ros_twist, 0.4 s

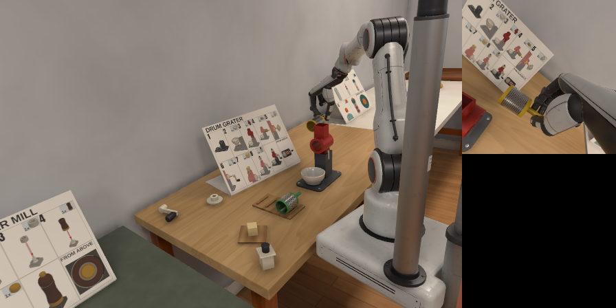R 577 -348 1038, -6 -6 -100, 98 17 -7, 8, tips 21 52 177, 33 81 178, 9 80 178, -15 61 79, -31 59 72. Base. Camera -344 793 1480, 77 -52 -37, -59 -80 -11

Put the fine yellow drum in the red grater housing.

twist: {linear: {x: -0.141, y: -0.060, z: -0.092}, angular: {x: -0.09, y: -0.16, z: 0.01}}
gripper: {position: 0.000}
thumb: {thumb_x: 0.000, thumb_y: 0.000, thumb_z: 0.000}
index: {index_x: 0.000, index_y: 0.000, index_z: 0.000}
middle: {middle_x: 0.000, middle_y: 0.000, middle_z: 0.000}
ring: {ring_x: 0.000, ring_y: 0.000, ring_z: 0.000}
little: {little_x: 0.000, little_y: 0.000, little_z: 0.000}
cmd_vel: {linear: {x: 0.000, y: 0.000}, angular: {z: 0.000}}
